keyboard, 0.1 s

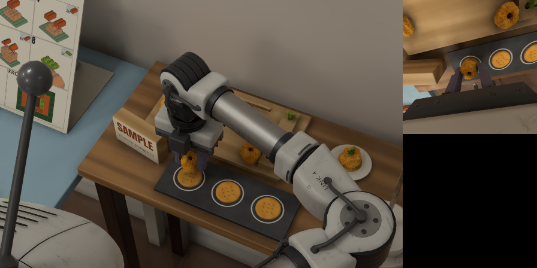R -47 1009 719, -1 100 -1, 89 0 -45, 35. Camera 1840, -2 79 61, 100 3 0

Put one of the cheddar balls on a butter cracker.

> a1 f3 s3 x5
